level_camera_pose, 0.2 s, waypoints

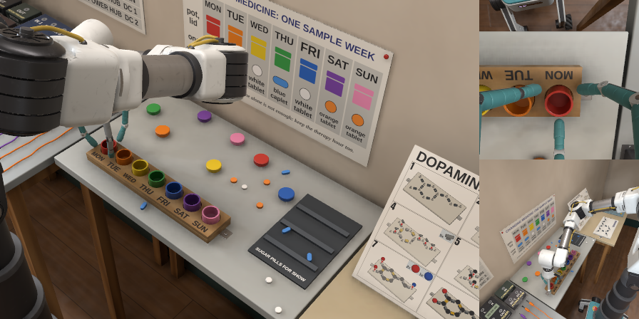R -297 967 1079, 0 100 0, -34 0 94, 55, tips 0 -34 199, 29 17 199, -29 17 199. Base. Camera 1805, 2 68 73, 100 -2 0
R426742520500600500466500594055t500500500i500500500m500500500 B500500500

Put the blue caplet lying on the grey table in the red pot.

R426739520500600500466500594055
